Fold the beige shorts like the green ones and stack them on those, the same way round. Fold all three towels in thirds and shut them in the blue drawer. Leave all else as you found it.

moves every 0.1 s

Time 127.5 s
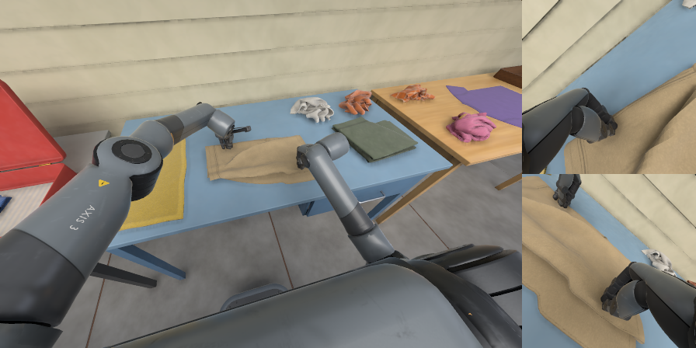C552 R539639374500600500474500596000t516542623i524552625m506550625r487550621e576621271 L460642404500600501531501405000t515455623i524450625m506451625r487453621e440562302 E486552

Rt504528487i498480491m500489495
Rt505529486i498480491m500489494
Rt505528487
R500502501
hold
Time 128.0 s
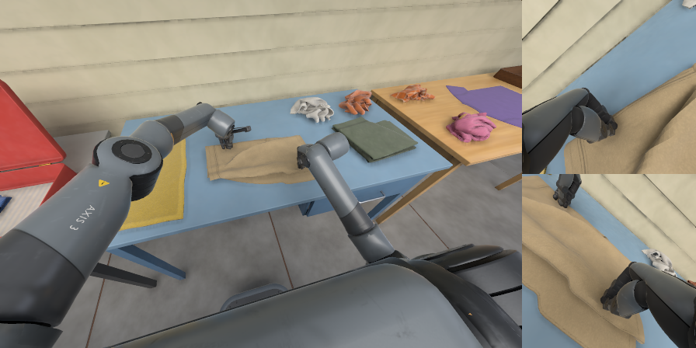C552 R539639374501600500473500596000t515544623i524550625m506549625r487547621e576621271 L460642404500600501531501405000t515455623i524450625m506451625r487453621e440562302 E486552

hold
hold
R500502501
hold
hold
hold
hold
hold
hold
hold
hold
R500501501
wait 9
R500501499
R501500497
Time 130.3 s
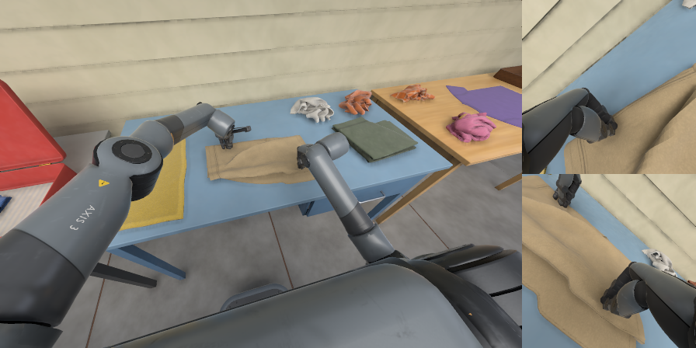C552 R539639374501600500473500596000t515544623i524550625m506549625r487547621e576621271 L460642404500600501531501405000t515455623i524450625m506451625r487453621e440562302 E486552

R501501495
R501501494
R501501494
R502501495
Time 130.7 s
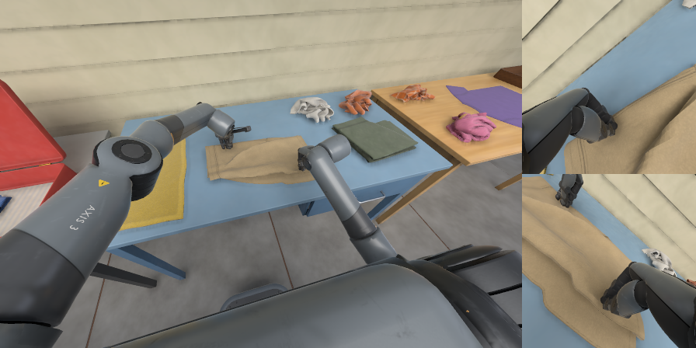C552 R540639371501600500473500596000t515544623i524550625m506549625r487547621e577621269 L460642404500600501531501405000t515455623i524450625m506451625r487453621e440562302 E486552

R502501495
R501500494
R501500494
R501501495
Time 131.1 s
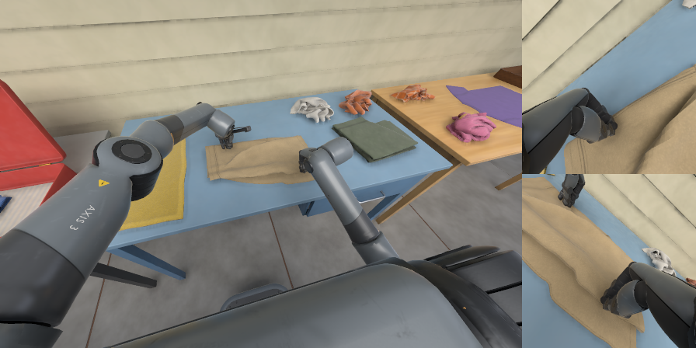C552 R541639368501600500473500596000t515544623i524550625m506549625r487547621e578621266 L460642404500600501531501405000t515455623i524450625m506451625r487453621e440562302 E486552

R502501495
R502501495
R501501494 L500503500
R501501494
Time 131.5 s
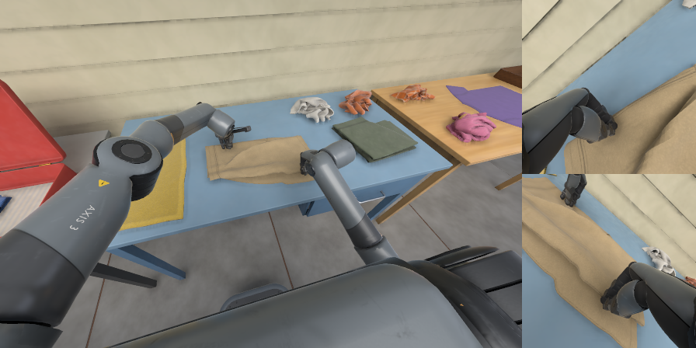C552 R542640365501600500473500596000t515544623i524550625m506549625r487547621e578621263 L460642404500600501531501405000t515455623i524450625m506451625r487453621e440562302 E486552

R501501495
R502501495
R502501496
hold
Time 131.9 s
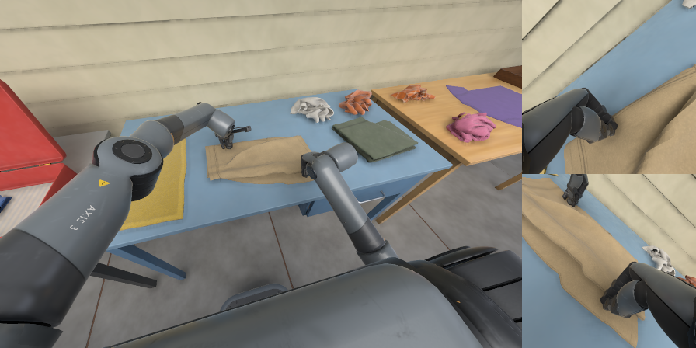C552 R542640363501600500473500596000t515544623i524550625m506549625r487547621e579622261 L460642404500600501531501405000t515455623i524450625m506451625r487453621e440562302 E486552

R500500500
hold
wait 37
R499495502497500500500
R499490504494500499500
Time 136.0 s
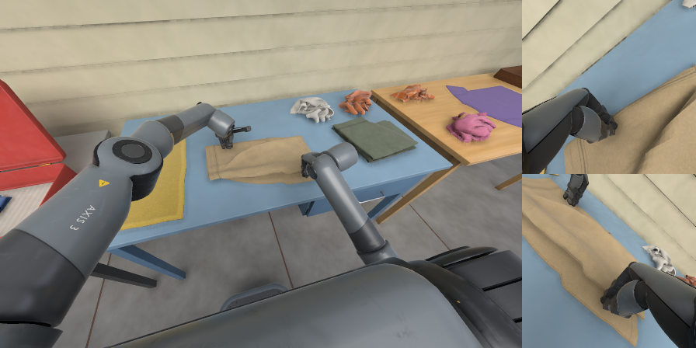C552 R542639363501600498473502596000t515544623i524550625m506549625r487547621e579621262 L460641404500600501531501405000t515455623i524450625m506451625r487453621e440562302 E486552

R498492510490500497500
R496498515488500497500
R496505515489500497500
R497509511492500498500t502498501i500501500m500502500r500504500
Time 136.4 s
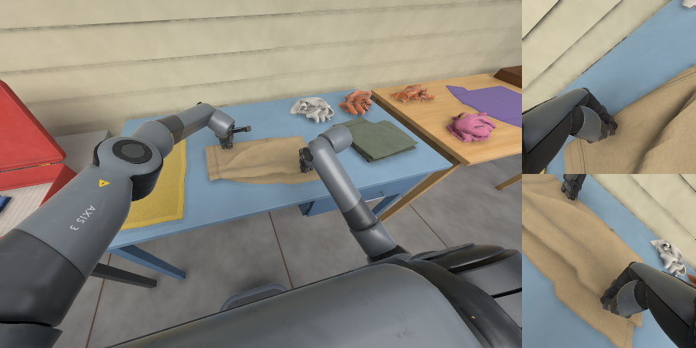C552 R541638367505598483474518595000t515544623i524550625m506549625r487547621e577619275 L460642404500600501531501405000t515455623i524450625m506451625r487453621e440562302 E486552

R498506506t501497500i500502500m500503500
Rt503517493i499488495m500493497r500499500
R500501501t504528487i498480492m500489495
Rt505529487i498479491m500488495r500497500
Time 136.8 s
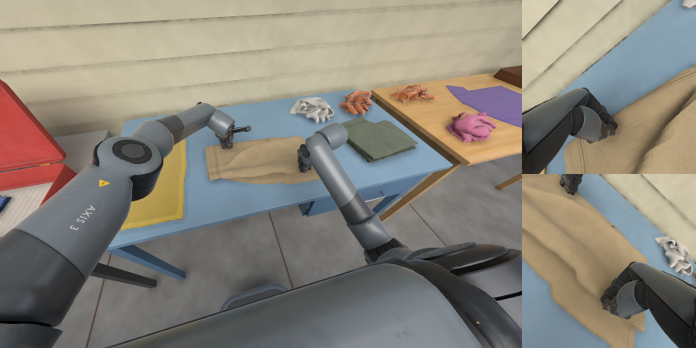C552 R541639369505598480474521594000t515544623i524551625m506550626r487548621e576619278 L460642404500600501531501405000t515455623i524450625m506451625r487453621e440562302 E486552

Rm500489494
hold
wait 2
R500501500
R500502500
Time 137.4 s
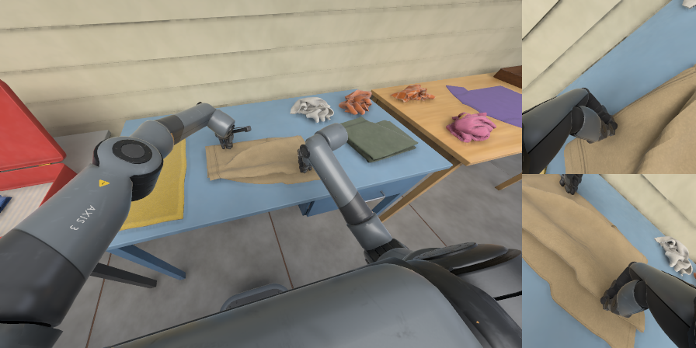C552 R541640369505598480474521594000t515544623i524549624m506550626r487547621e576619278 L460642404500600501531501405000t515455623i524450625m506451625r487453621e440562302 E486552

R500503500
hold
R500502500
hold
hold
hold
hold
R500501501
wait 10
R500501500
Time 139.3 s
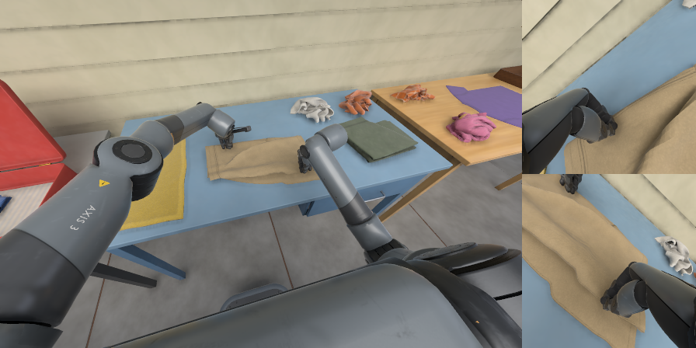C552 R541640369505598480474521594000t515544623i524549624m506550626r487547621e576619278 L460642404500600501531501405000t515455623i524450625m506451625r487453621e440562302 E486552

R500501498
R501501497
R501501497
R501501497
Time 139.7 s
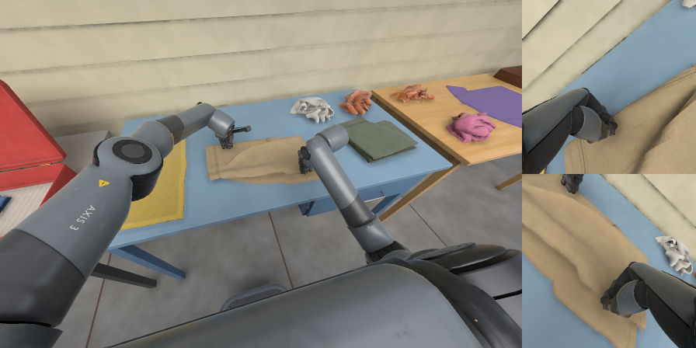C552 R541640367505598480474520594000t515544623i524549624m506550626r487547621e577619277 L460642404500600501531501405000t515455623i524450625m506451625r487453621e440562302 E486552

R501501496
R501501496
R501500497
R501500497
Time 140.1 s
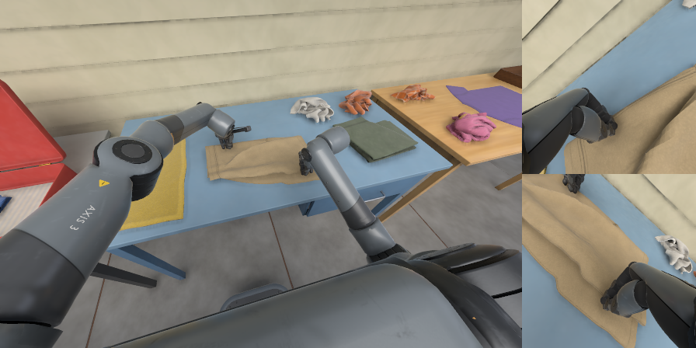C552 R542640366505598480474520594000t515544623i524549624m506550626r487547621e577619275 L460642404500600501531501405000t515455623i524450625m506451625r487453621e440562302 E486552

R501501497
R501501497
R501501496
R501501496
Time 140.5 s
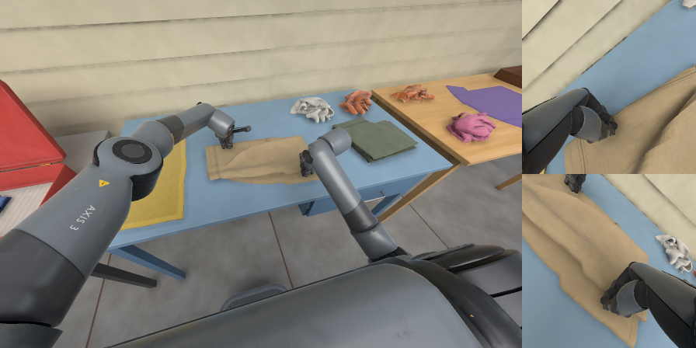C552 R542640364505598480474520594000t515544623i524549624m506550626r487547621e578620273 L460642404500600501531501405000t515455623i524450625m506451625r487453621e440562302 E486552

R501501497
R501501497
R501501496
R501501496
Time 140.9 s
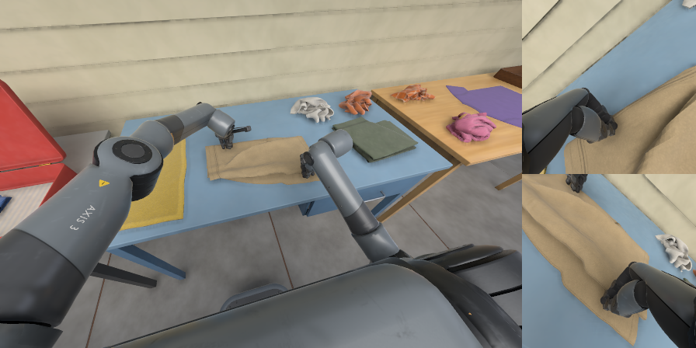C552 R543640362505598480474520594000t515544623i524549624m506550626r487547621e578620272 L460642404500600501531501405000t515455623i524450625m506451625r487453621e440562302 E486552

R501501497
R501501497
R501500496
R501501496
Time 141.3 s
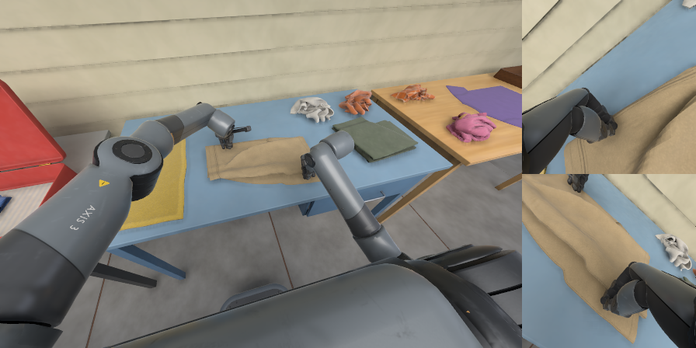C552 R543640361505598480474521594000t515544623i524549624m506550626r487547621e579620270 L460642404500600501531501405000t515455623i524450625m506451625r487453621e440562302 E486552

hold
hold
hold
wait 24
R499494499502500500500t506527487i499483492r500501500 L499494498t505473487i499518492
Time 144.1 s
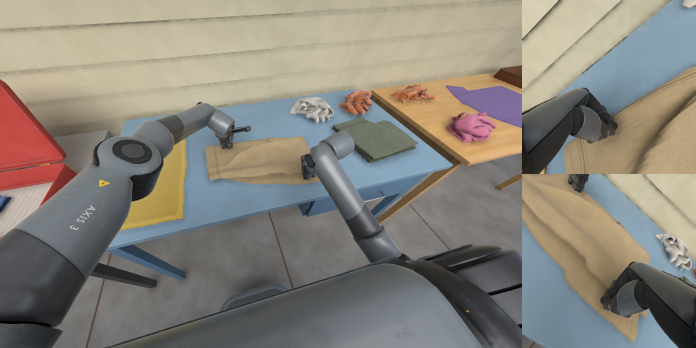C552 R543640360505598480474520594000t515545623i524549624m506550626r487547621e579620270 L460641404500600501531501405000t515455623i524450625m506451625r487453621e440562302 E486552

R499487498505500501500t504514494i499493497m500500499r499508501 L498484494t504485493i499508496m500501498r499493501
R498482497509501502500t502489500i501515502m500516500r498522502 L495476486501501500500t502508499i501489501m500484502r498480502
R497480495511500503500t501476501i502525501m500527499r497532501 L493474476503501501500t502520501i502478500m500481500r498474500
R496485495510500503500t500473501i503527499m500526499r498524500 L491480465504501502500t501524501i502481500m500481500r498481499
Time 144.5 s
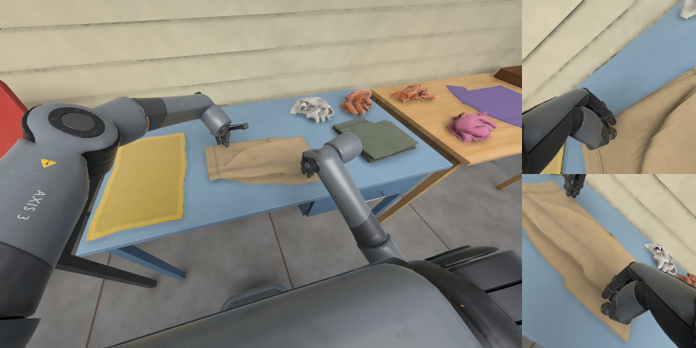C552 R542633359502600494474507596020t516531624i525566626m506569625r485573623e580621265 L458632396499600504529504405014t517465623i525436626m506435625r486432622e429547301 E486552

R496491497509500502500t501476500i502520499m500516499r499511498 L490488457505501501500t500521501
R496495498508500502500t501487500i501509499m500507500r500504498 L490494455505501501500i501493499m500492499r500496499
R496496498507500502500m500502500 L491496455504501502500
R495497497507500502500m500501500 L492497454504501502500m500497500
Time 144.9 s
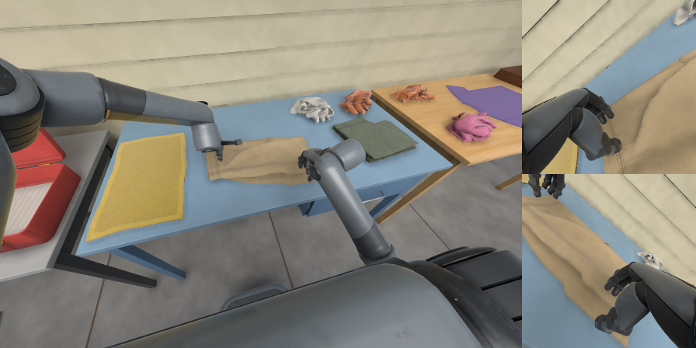C552 R540630358499600505474495596049t517514624i527580625m506580625r484580621e579621258 L454629377497599512527512405039t517481623i526426624m506425624r485425621e421528296 E486552

R493497496508500502500 L492498454504501502500i500499500
R490495496509500502500 L494503456505500502500
R488495495511500503500 L496507460506500502500
R488497495510500503500 L498510470506500502500
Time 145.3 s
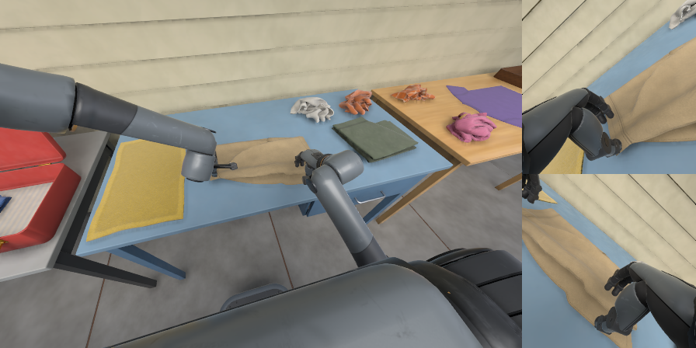C552 R536628357495598520474480595050t517513624i527580625m506580625r484580621e578622251 L452631360495598520526521406040t517481623i526425625m506425625r485425621e417520291 E486552

R488498496508500502500 L500511480505500502500
R493499498 L501508490
hold
hold
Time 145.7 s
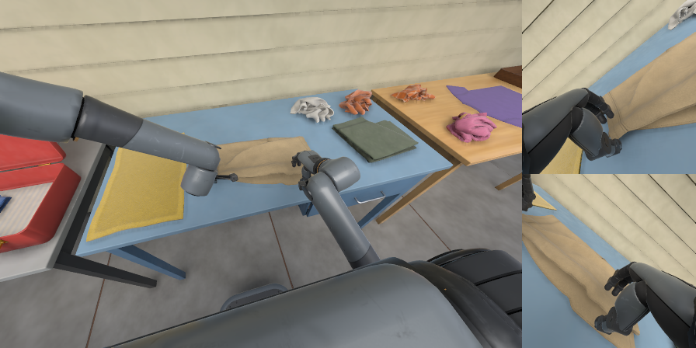C552 R533628356494597525475475593050t517513624i527580625m506580625r484580621e576623246 L452633356494597524526524407040t517481623i526425625m506425625r485425621e416522292 E486552

hold
L500500500
hold
R500499500
hold
R500499499
hold
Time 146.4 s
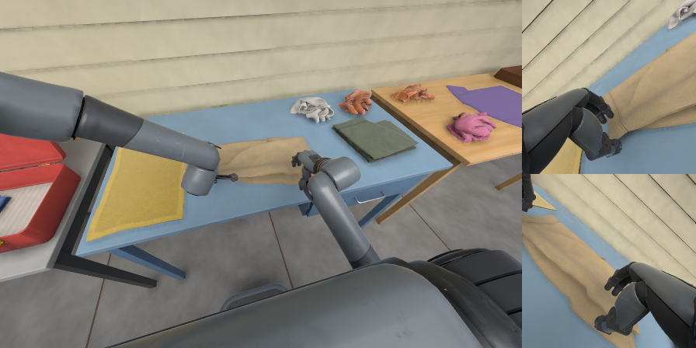C552 R533628356494597524475475593050t517513624i527580625m506580625r484580621e576623247 L452633356494597523526524407040t517481623i526425625m506425625r485425621e416522292 E486552

hold
hold
L499503502499500499500
L498506504497500499500
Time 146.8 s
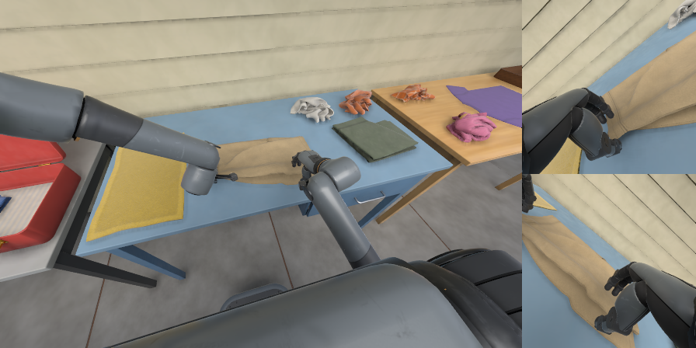C552 R533628356494597524475475593050t517513624i527580625m506580625r484580621e576623247 L452634356494597522526523406040t517481623i526425625m506425625r485425621e416522292 E486552

L497510506494500499500
L497512508493500498500
L497511507494500498500
L497508505495500499500
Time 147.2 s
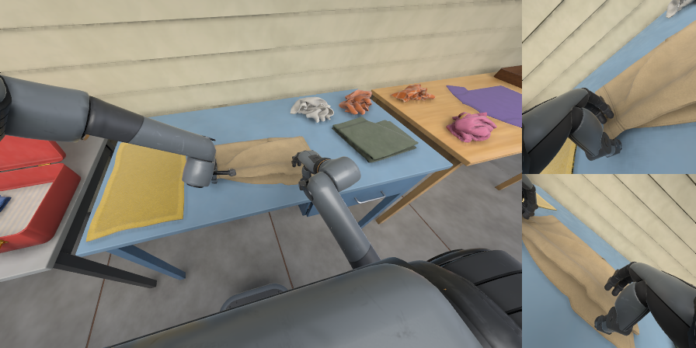C552 R533628356494597524475475593050t517513624i527580625m506580625r484580621e576623246 L451639359497599513527514405040t517481623i526425625m506425625r485425621e416525293 E486552

hold
hold
hold
L500500500
hold
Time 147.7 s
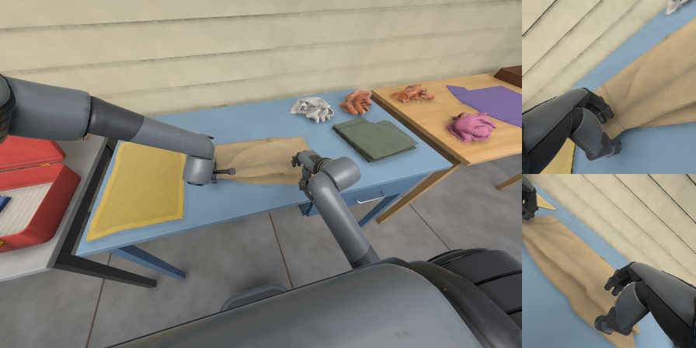C552 R533628356494597524475475593050t517513624i527580625m506580625r484580621e576623246 L450639359497599512527512404040t517481623i526425625m506425625r485425621e416525293 E486552

L500502500
L500503500
L500504500
L500504500
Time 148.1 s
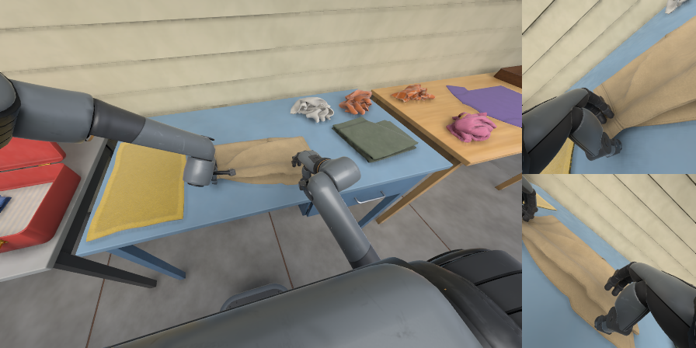C552 R533628356494597524475475593050t517513624i527580625m506580625r484580621e576623246 L450641359497599512527512404040t517481623i526425625m506425625r485425621e417526294 E486552

L500503500
L500502501
L500502501
L500503500
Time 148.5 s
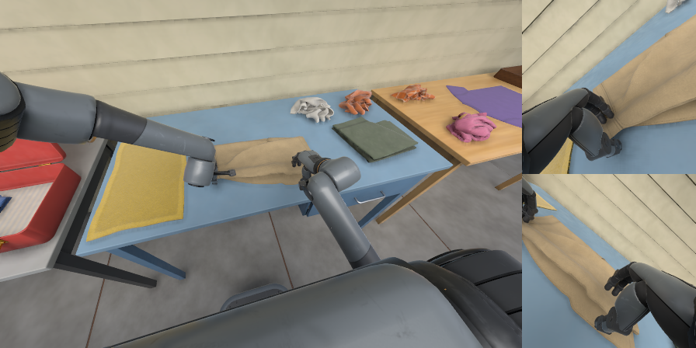C552 R533628356494597525475475593050t517513624i527580625m506580625r484580621e576623247 L450641360497599512527512404040t516482623i526425625m506425625r485425621e417527294 E486552

hold
hold
L500502500
R500500501
hold
hold
Lt501500501
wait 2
Lt501495500i500505500m500505500r500505500
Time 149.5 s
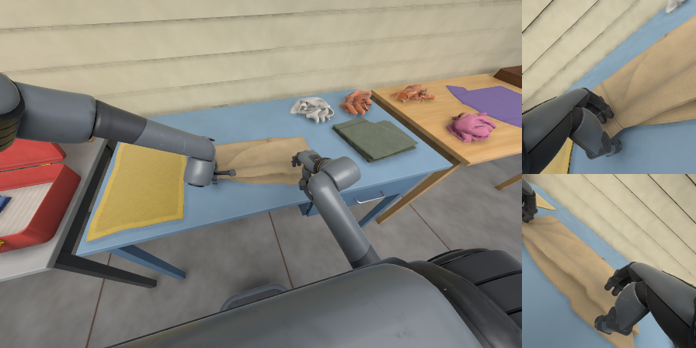C552 R533627356494597525475475593050t517513624i527580625m506580625r484580621e576623247 L450641360497599512527512404039t516481624i526425625m506425625r485425621e417527294 E486552

Lt500494500
Lm500505500r500505500
Lt500494500i500505500m500505500r500505500
Lt500494500i500505500m500505500r500505500
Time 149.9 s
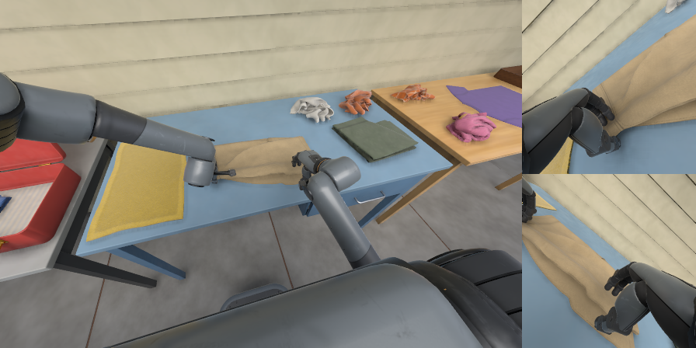C552 R533628356494597524475475593050t517513624i527580625m506580625r484580621e576623247 L450641360497599512527512404029t516476624i526431625m506431625r486432621e417527294 E486552

Lt500494500i500505500m500505500r500505500
Lt500494500i500505500m500506500r500505500
Lt500493500i499505500m500506500r500505500
Lt501493500i499506500m500506500r500505500
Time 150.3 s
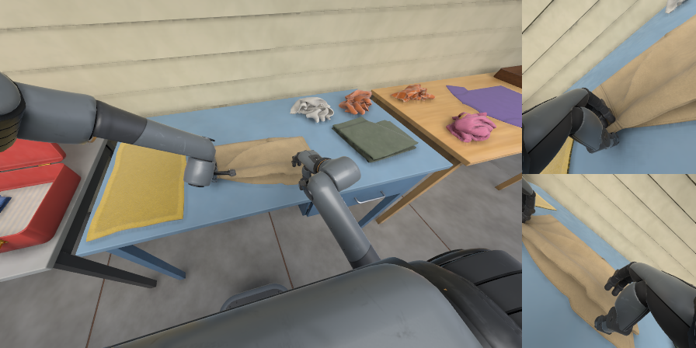C552 R533628356494597524475475593050t517513624i527580625m506580625r484580621e576623247 L450641360497599512527513404017t516470624i525436625m506436625r486438621e417527294 E486552

Lt501493499i499506499m500507499r500505500
L500503499t500493499i499507499m500507499r500505500
Lt500493499i499506499m500507499r500505500
Lm500506500r500505500
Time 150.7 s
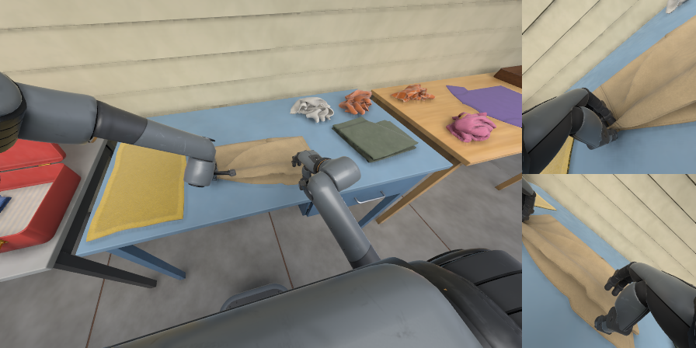C552 R533628356494597524475475593050t517513624i527580625m506580625r484580621e576623247 L450641360497599513527513405005t517463624i525441625m506442625r487444621e417527294 E486552

Lt500495500i499505500m500501500r500505500
Lt500495500i499505500m500500499r500505500
L500503498t500494500i499506500r500505500
Li500505499m500502499r500503500
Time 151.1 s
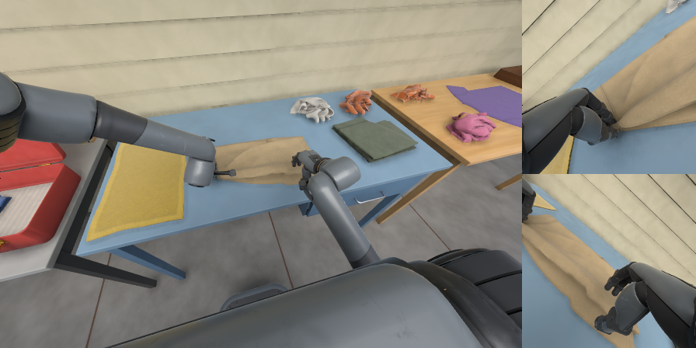C552 R533628356494597525475475593050t517513624i527580625m506580625r484580621e576623247 L450641360497599513527513405003t517461625i524442626m506440625r487450621e417527294 E486552

Lt501486495i499510496m500506498
Lt503475489i499517493m500510496r500501500
Lt504468484i498521491m500513495
Lt504469485
hold
L500502499
hold
L500503499
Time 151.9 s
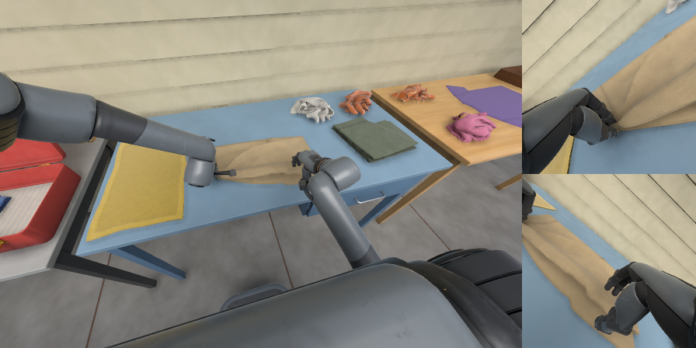C552 R533627356494597525475475593050t517513624i527580625m506580625r484580621e576623247 L450641360497599512527513405001t517459624i524443626m506442625r487451621e417527294 E486552

hold
hold
hold
L500503498
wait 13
L500497499
L500490499
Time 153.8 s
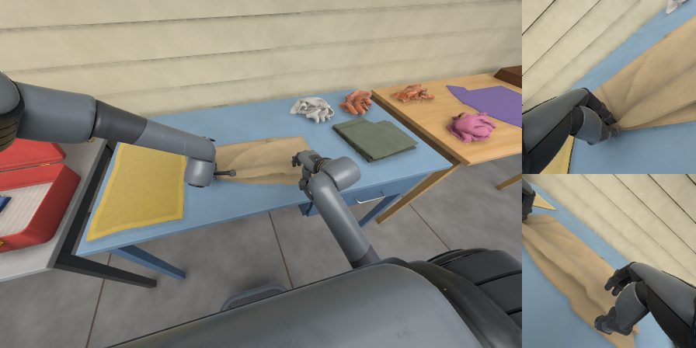C552 R533628356494597524475475593050t517513624i527580625m506580625r484580621e576623247 L451641359497599512527513404000t517459624i524443626m506442625r487451621e417527294 E486552

L499482501
L499476504m500511495
L499472506
L499473508
